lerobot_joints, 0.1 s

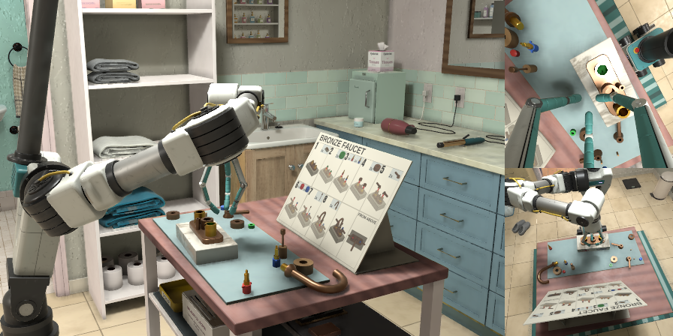R joints 133 38 -104 100 -65 92 122, 497 -90 112, 0 0 -100, -47 88 0, 32, tips 0 -23 200, 19 11 199, -20 11 199. Torso joints 189. Base. Camera -34 -1403 581, 41 88 -25, 91 -42 -1
{"j1.pos": 132.7, "j2.pos": 37.5, "j3.pos": -103.8, "j4.pos": 100.0, "j5.pos": -65.0, "j6.pos": 91.9, "j7.pos": 122.0, "grip.pos": 18, "thumb_x.pos": 0.0, "thumb_y.pos": -22.6, "thumb_z.pos": 199.6, "index_x.pos": 18.7, "index_y.pos": 10.6, "index_z.pos": 199.3, "middle_x.pos": -19.6, "middle_y.pos": 11.3, "middle_z.pos": 199.4, "t1.pos": 189.4, "forward.pos": 0.0, "left.pos": 0.0, "turn_left.pos": 0.0}

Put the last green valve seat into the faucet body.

{"j1.pos": 128.3, "j2.pos": 30.5, "j3.pos": -103.4, "j4.pos": 91.0, "j5.pos": -67.7, "j6.pos": 90.3, "j7.pos": 111.5, "grip.pos": 18, "thumb_x.pos": 0.0, "thumb_y.pos": -22.7, "thumb_z.pos": 199.5, "index_x.pos": 18.5, "index_y.pos": 10.6, "index_z.pos": 198.9, "middle_x.pos": -19.7, "middle_y.pos": 11.5, "middle_z.pos": 199.3, "t1.pos": 189.4, "forward.pos": 0.0, "left.pos": 0.1, "turn_left.pos": 0.0}
